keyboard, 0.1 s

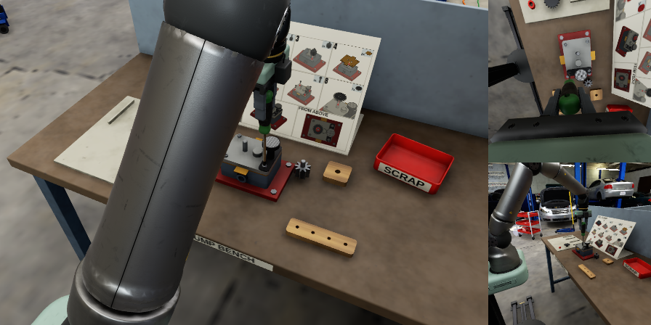R 36 495 657, 0 100 0, 47 0 88, 33. Camera 741, -1 70 71, 100 1 0

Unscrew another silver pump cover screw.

> q12 x33
